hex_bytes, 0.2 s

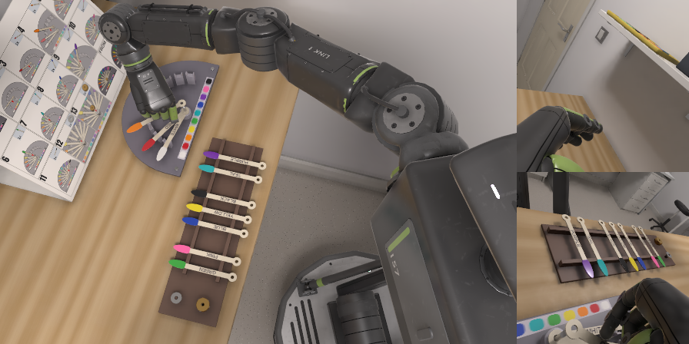R -209 977 536, 1 100 0, 45 0 -89, 0, tips 17 35 106, 19 56 107, 7 45 62, -10 42 56, -22 42 51. L -167 623 -102, -80 35 48, 51 -3 86, 96, tips 15 12 123, 21 -106 124, 4 -106 125, -13 -107 122, -28 -104 102. Base. Camera 1035, -1 93 37, 100 1 0

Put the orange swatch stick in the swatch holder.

8167EC8267FA80182CFFF800800800800800800800800800800800800800800800800800800800800800000800800800800800800800800800800800800800800800800800800
